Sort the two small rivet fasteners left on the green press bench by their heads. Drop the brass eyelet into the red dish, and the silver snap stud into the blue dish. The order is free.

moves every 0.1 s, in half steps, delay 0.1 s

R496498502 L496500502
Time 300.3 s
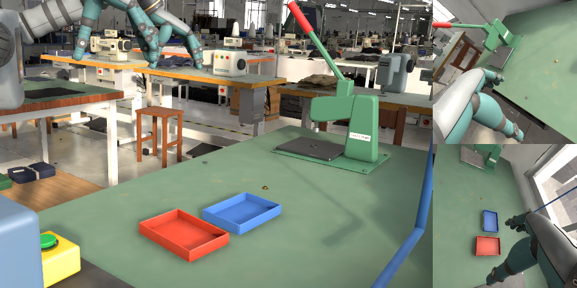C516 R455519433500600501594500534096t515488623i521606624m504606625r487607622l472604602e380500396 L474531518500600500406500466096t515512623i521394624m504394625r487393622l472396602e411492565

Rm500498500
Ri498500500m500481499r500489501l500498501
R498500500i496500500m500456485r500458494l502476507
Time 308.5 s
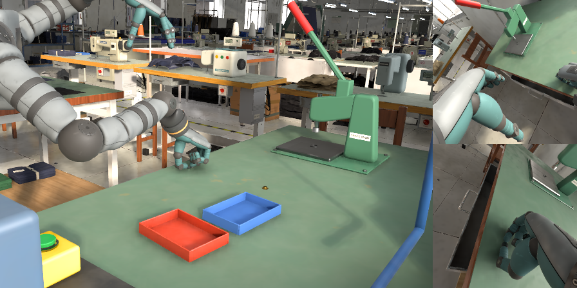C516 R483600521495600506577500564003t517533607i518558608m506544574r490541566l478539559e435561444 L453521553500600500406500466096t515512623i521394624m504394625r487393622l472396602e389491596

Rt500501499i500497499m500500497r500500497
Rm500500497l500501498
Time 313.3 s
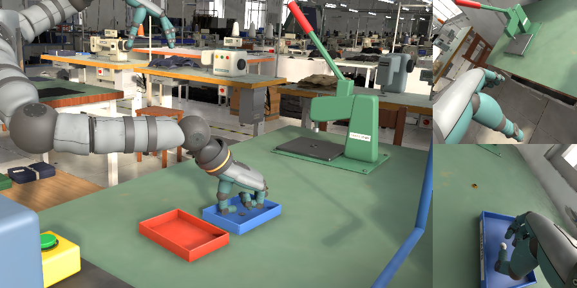C516 R515598450505599511594491534013t517527606i518567608m506544571r490540564l478540558e426548416 L453521553500600500406500466096t515512623i521394624m504394625r487393622l472396602e389491596

hold
Rm500500502
hold
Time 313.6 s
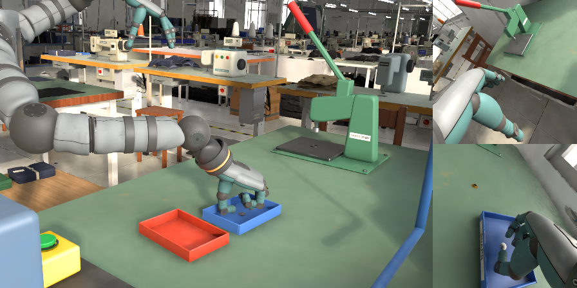C516 R515598450505599511594491534015t517526606i517569608m506544574r490540566l479539559e426548416 L453521553500600500406500466096t515512623i521394624m504394625r487393622l472396602e389491596

hold
R498492502
R498482504500502500500
R501466510500504500500
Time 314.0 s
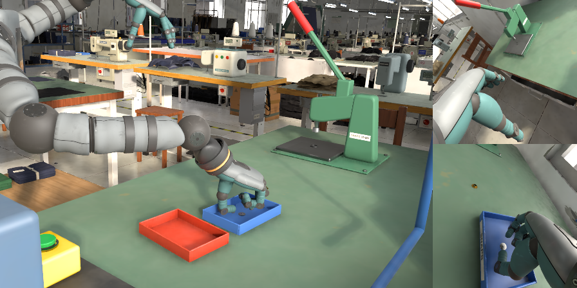C516 R515597450505599511594491533015t517526606i517569608m506544574r490540566l479539559e426548416 L453521553500600500406500466096t515512623i521394624m504394625r487393622l472396602e389491596

R505454520500506500500
R512452543500510502500
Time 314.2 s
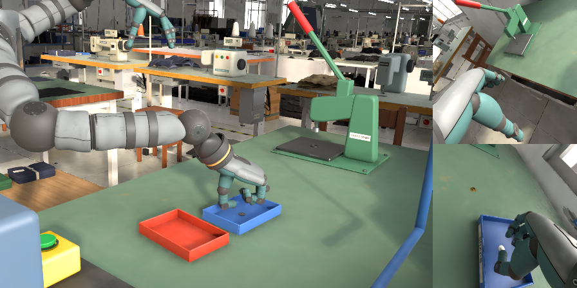C516 R515594451505599511594492532015t517526606i517569608m506544574r490540566l479539559e427547416 L453521553500600500406500466096t515512623i521394624m504394625r487393622l472396602e389491596

R520456565500514504500
R528468581500520506500
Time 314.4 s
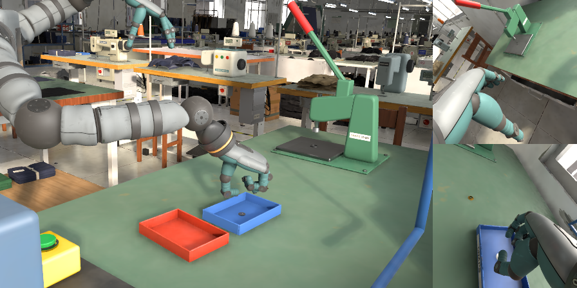C516 R517589455505599511595492529015t517526606i517569608m506544574r490540566l479539559e429546418 L453520553500600500406500466096t515512623i521394624m504394625r487393622l472396602e389491596

R531484590500522506500
R529496591500522506500
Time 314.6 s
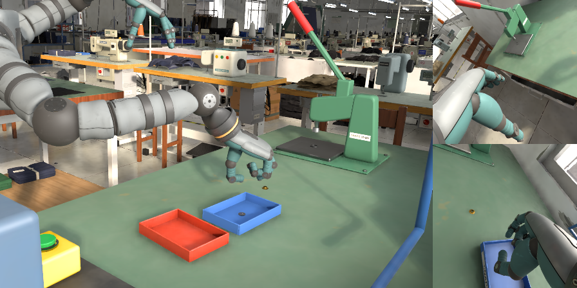C516 R521585467503599511598495520015t517526606i517569608m506544574r490540566l479539559e437547429 L453521553500600500406500466096t515512623i521394624m504394625r487393622l472396602e389491596

R527506583500522504500
R524514571500518502500
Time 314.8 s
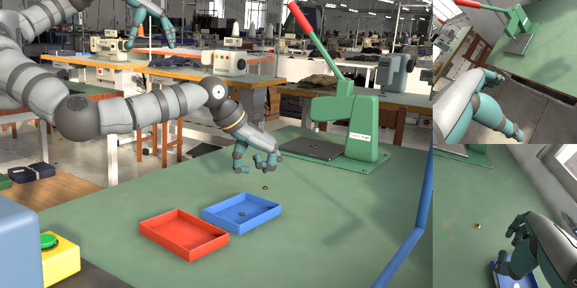C516 R524585474501599511599497513015t517526606i517569608m506544574r490540566l479539559e440547434 L453521553500600500406500466096t515512623i521394624m504394625r487393622l472396602e389491596

R519520559500514502500
R512522543500510502500
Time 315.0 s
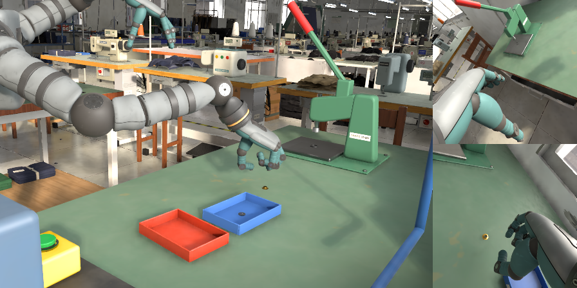C516 R527586482501599511600499506015t517526606i517569608m506544574r490540566l479539559e443547442 L453521553500600500406500466096t515512623i521394624m504394625r487393622l472396602e389491596

R506522528500506502500
R503518514500504500500
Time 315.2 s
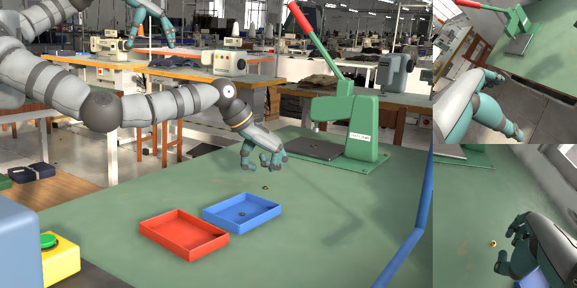C516 R529590488500599511600500501015t517526606i517569608m506544574r490540566l479539559e445547450 L453521553500600500406500466096t515512623i521394624m504394625r487393622l472396602e389491596

R498512506
R496506502
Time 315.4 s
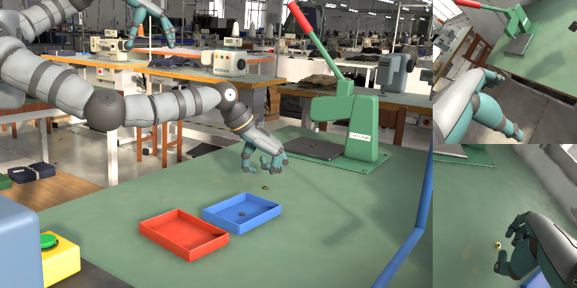C516 R529591489500599511600500500015t517526606i517569608m506544574r490540566l479539559e445547451 L453521553500600500406500466096t515512623i521394624m504394625r487393622l472396602e389491596

hold
hold
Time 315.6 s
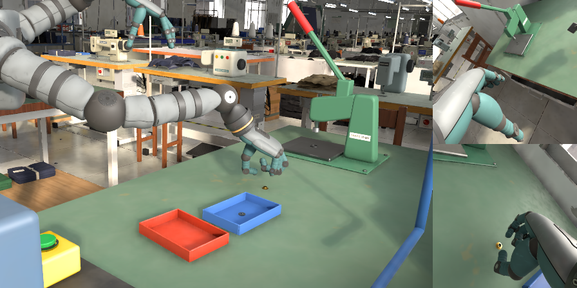C516 R529592490500599511600500500015t517526606i517569608m506544574r490540566l479539559e445548452 L453521553500600500406500466096t515512623i521394624m504394625r487393622l472396602e389491596

hold
R498504500
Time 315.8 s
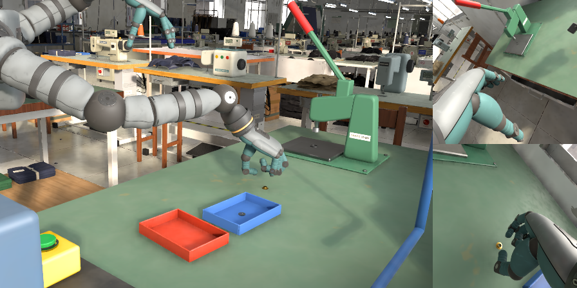C516 R529592490500599511600500500015t517526606i517569608m506544574r490540566l479539559e445548452 L453521553500600500406500466096t515512623i521394624m504394625r487393622l472396602e389491596

R500510498
R502518498
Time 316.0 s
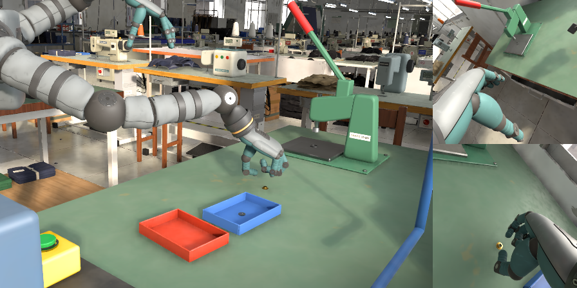C516 R530593490500599511600500500015t517526606i517569608m506544574r490540566l479539559e445548452 L453521553500600500406500466096t515512623i521394624m504394625r487393622l472396602e389491596

R504524500
R504524500
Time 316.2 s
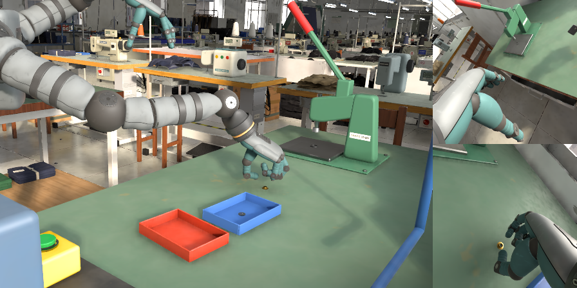C516 R530596489500599511600500500015t517526606i517569608m506544574r490540566l479539559e445548454 L453521553500600500406500466096t515512623i521394624m504394625r487393622l472396602e389491596

R500522500
R498518500
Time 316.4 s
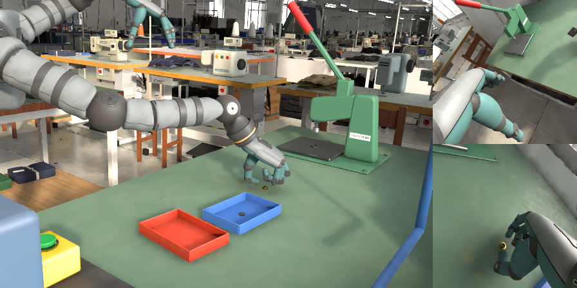C516 R531598489500599511600500500015t517526606i517569608m506544574r490540566l479539559e445548455 L453521553500600500406500466096t515512623i521394624m504394625r487393622l472396602e389491596

R496514500
R496506500
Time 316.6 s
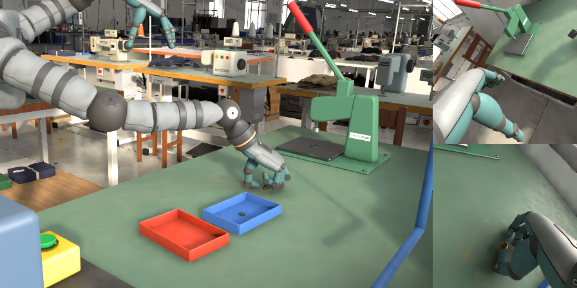C516 R531600490500599511600500500015t517526606i517568608m506544574r490540566l479539559e445549456 L453521553500600500406500466096t515512623i521394624m504394625r487393622l472396602e389491596

R496506500
R496508500t500500501
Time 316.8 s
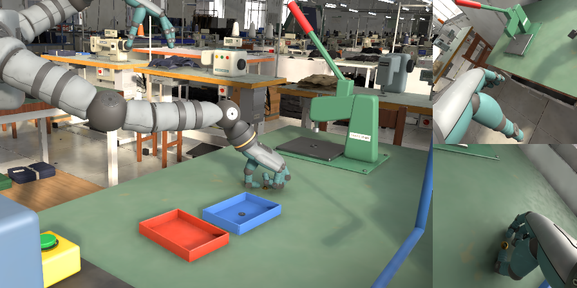C516 R531600490501599511600499500015t517526606i517568607m506544574r490540566l479539559e445549456 L453520553500600500406500466096t515512623i521394624m504394625r487393622l472396602e389491596

hold
R494506498500500502500i499500501
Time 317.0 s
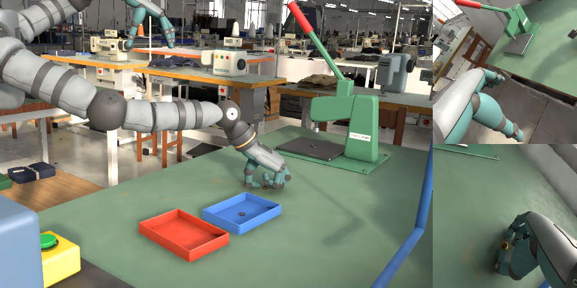C516 R531600490501599511600499500015t517526606i517568607m506544574r490540566l479539559e445548456 L452520553500600500406500466096t515512623i521394624m504394625r487393622l472396602e389491596

hold
Rt500499501
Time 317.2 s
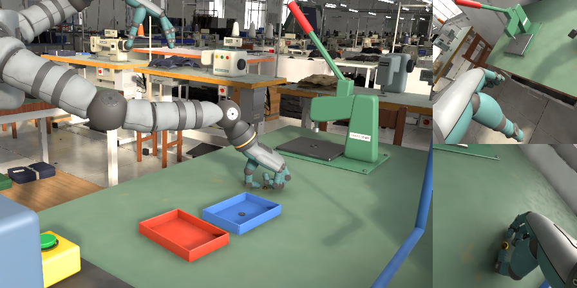C516 R531600490500599512600500500015t517526606i517568607m506544574r490540566l479539559e445548456 L453521553500600500406500466096t515512623i521394624m504394625r487393622l472396602e389491596

R494508498t500502501i500498501
Rt501505500i501495500
hold
Ri501495500
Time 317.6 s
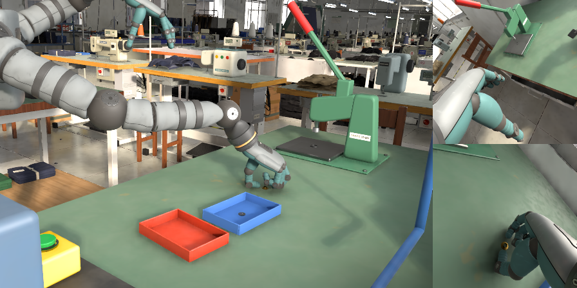C516 R532600490500599512600500500013t517527606i517566608m506544574r490540566l479539559e445548457 L453521553500600500406500466096t515512623i521394624m504394625r487393622l472396602e389491596

Ri500495500
hold
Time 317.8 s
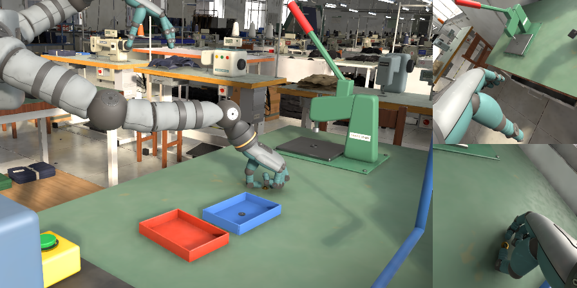C516 R531600490500599512600500500009t517530606i518563607m506544574r490540566l479539559e445548457 L453521553500600500406500466096t515512623i521394624m504394625r487393622l472396602e389491596

Rt500502501i500496501
Rt500503501i500496501
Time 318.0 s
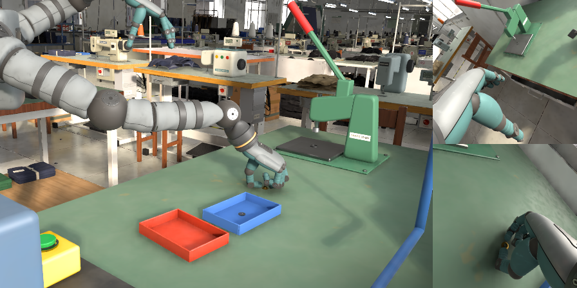C516 R532600490500599512600500500006t518531606i518560607m506544574r490540566l479539559e445548457 L453521553500600500406500466096t515512623i521394624m504394625r487393622l472396602e389491596

Rt500504501i500496501
Ri500498500
Rt500501499i500498499m500500499r500500499
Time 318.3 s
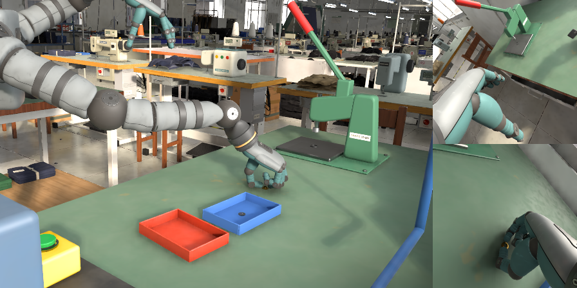C516 R532600490500599512600500500004t517532607i518559608m506544574r490540566l479539559e445548457 L453521553500600500406500466096t515512623i521394624m504394625r487393622l472396602e389491596

Rm500500497r500500498l500500498
Rr500500497
Rm500500497l500500498
hold
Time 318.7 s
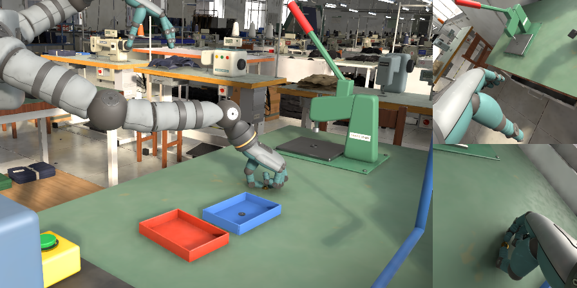C516 R532600490500599512600500500004t518532606i518559608m506544571r490540564l479539558e445548457 L453521553500600500406500466096t515512623i521394624m504394625r487393622l472396602e389491596

Rr500501498l500501499
hold
R494506496
R494502496
R494496496
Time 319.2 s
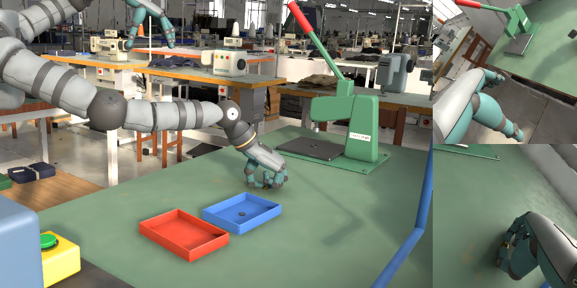C516 R532600490500599512600500500004t518532606i518559608m506544570r490541562l478540556e445548457 L453521553500600500406500466096t515512623i521394624m504394625r487393622l472396602e389491596

R490482493
R487468487m500500499l501500499
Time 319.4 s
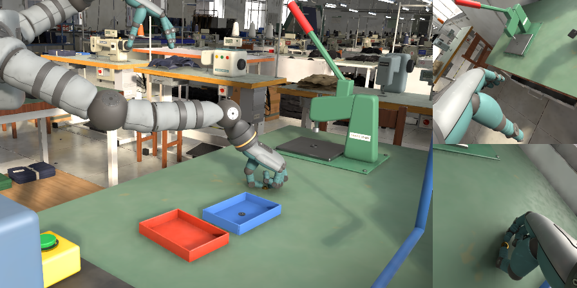C516 R531600489499599511600501500004t518532606i518559608m506544570r490541561l478540556e445549455 L453521553500600500406500466096t515512623i521394624m504394625r487393622l472396602e389491596

R479462477e496494460
R472460465
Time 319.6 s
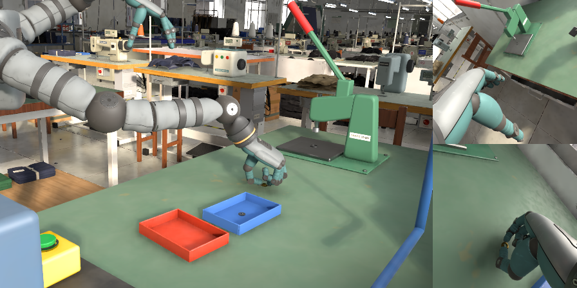C516 R530597488500599511600500500004t518532606i518559608m506544570r490541561l479540556e445549453 L453521553500600500406500466096t515512623i521394624m504394625r487393622l472396602e389491596

R463462452
R455466440
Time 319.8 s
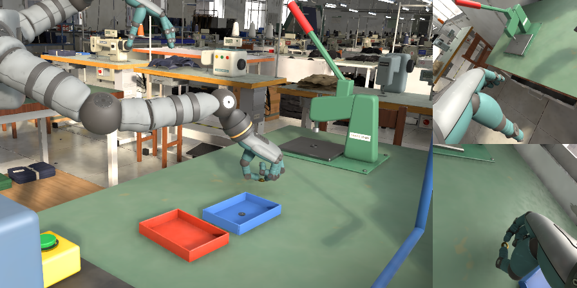C516 R528593484500599511600500500004t518532606i518559608m506544569r490541561l479540555e443548446 L453520553500600500406500466096t515512623i521394624m504394625r487393622l472396602e389491596

R448470431498500500500
R444474423
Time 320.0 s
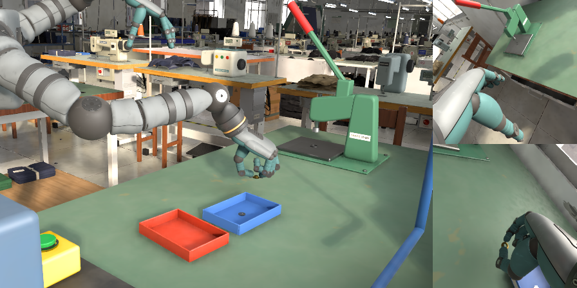C516 R523589478500599511600500500004t518532606i518559608m506544569r490541561l479540555e440549437 L453521553500600500406500466096t515512623i521394624m504394625r487393622l472396602e389491596

R442482419500500502500
R442488419
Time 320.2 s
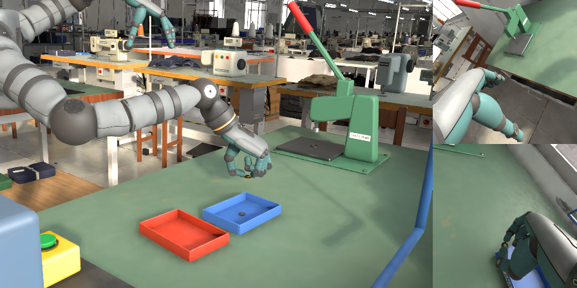C516 R517586469500599510600500500004t518532606i518559608m506544569r490541561l479540555e436548428 L453521553500600500406500466096t515512623i521394624m504394625r487393622l472396602e389491596

R441494417498500502500
R439498417
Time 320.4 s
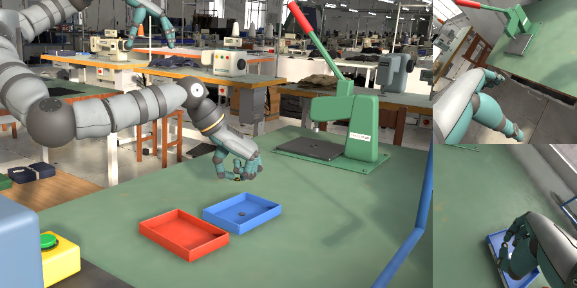C516 R511585460500599510600500500004t518532606i518559608m506544569r490541561l479540555e429546418 L453520553500600500406500466096t515512623i521394624m504394625r487393622l472396602e389491596

R440504419
R442510421
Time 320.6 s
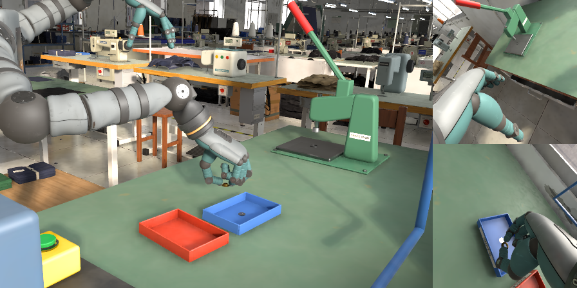C516 R504585450499600509600501500004t518532606i518559608m506544569r490541561l479540555e422541409 L453521553500600500406500466096t515512623i521394624m504394625r487393622l472396602e389491596

R444514425498498502500
R448518433
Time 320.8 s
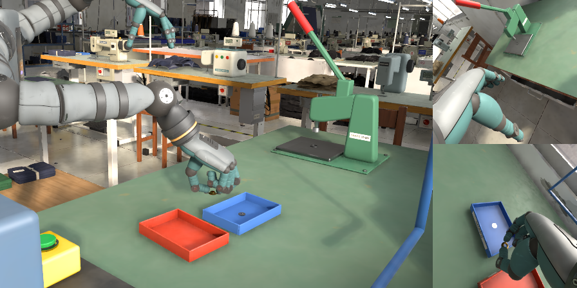C516 R498587441499600510600501499004t518532606i518559608m506544569r490541561l479540555e415533402 L453521553500600500406500466096t515512623i521394624m504394625r487393622l472396602e389491596

R455524442
R463528454
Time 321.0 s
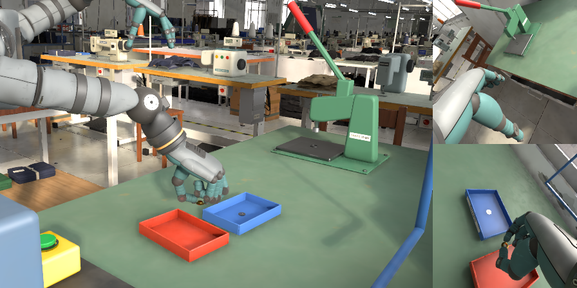C516 R492589433498600509600502500004t518532606i518559608m506544569r490541561l479540555e411521399 L453520553500600500406500466096t515512623i521394624m504394625r487393622l472396602e389491596

R474530469
R485530481
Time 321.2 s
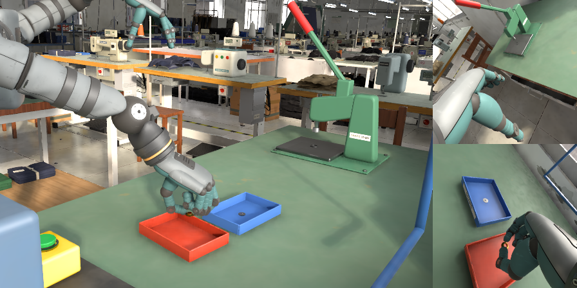C516 R489592428498600509600502500004t518532606i518559608m506544569r490541561l479540555e410514398 L453521553500600500406500466096t515512623i521394624m504394625r487393622l472396602e389491596

R491522488
R494514496
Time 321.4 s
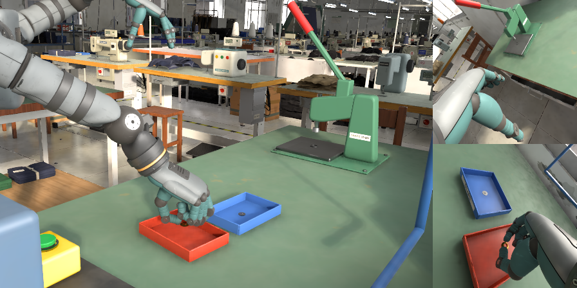C516 R487596425498600509600502500004t518532606i518559608m506544569r490541561l479540555e410514398 L453521553500600500406500466096t515512623i521394624m504394625r487393622l472396602e389491596

hold
hold
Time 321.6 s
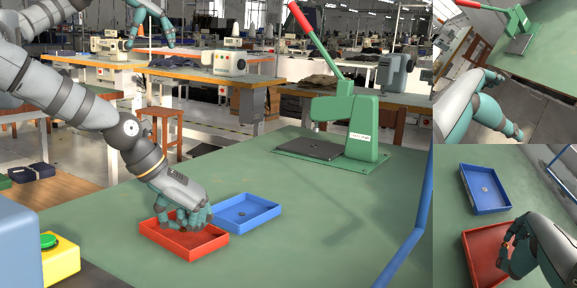C516 R487597425498600509600502500004t518532606i518559608m506544569r490541561l479540555e410514398 L453521553500600500406500466096t515512623i521394624m504394625r487393622l472396602e389491596

hold
Ri500499499
Rt499500500i500499500
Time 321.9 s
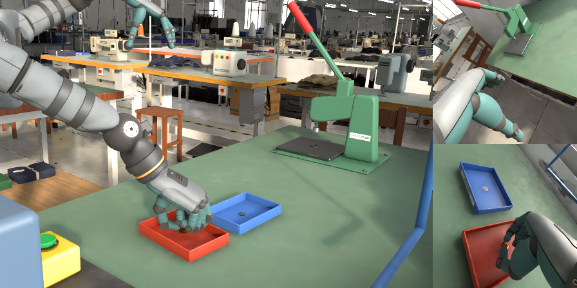C516 R487598425498600509600502500004t518532606i518559608m506544569r490541561l479540555e410515398 L453521553500600500406500466096t515512623i521394624m504394625r487393622l472396602e389491596

Rt500499500i500501500
Rt500498500i500502500
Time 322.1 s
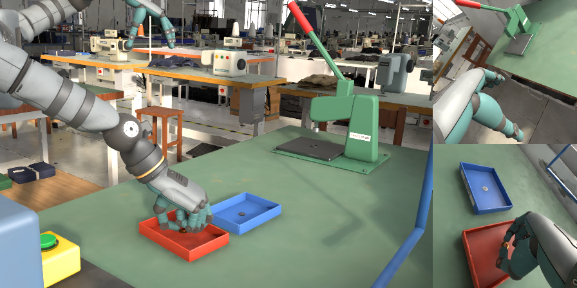C516 R487598425498600509600502500004t517532606i518559608m506544569r490541561l479540555e410515398 L453521553500600500406500466096t515512623i521394624m504394625r487393622l472396602e389491596

Rt500497500i499503500
Rt500493500i499509500m500500502r500500502l500500502
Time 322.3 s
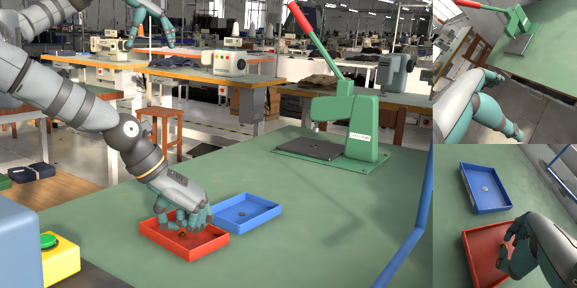C516 R487598425498600509600502500007t517530606i518560608m506544569r490541561l479540555e410515398 L453521553500600500406500466096t515512623i521394624m504394625r487393622l472396602e389491596

Rt500495501m500499503l500499502
Rt500497500m500500504l500499503
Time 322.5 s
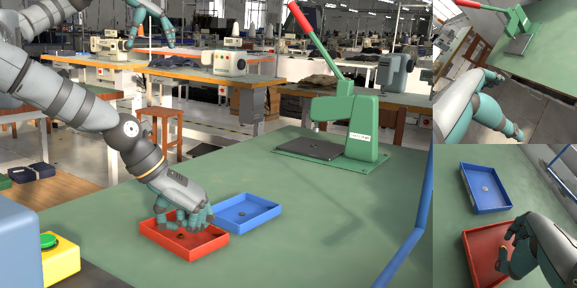C516 R487598425498600509600502500012t517527606i517565608m506544570r490541562l479540556e410515398 L453521553500600500406500466096t515512623i521394624m504394625r487393622l472396602e389491596

Rm500500503r500500502l500500502
Rr500500502l500500502
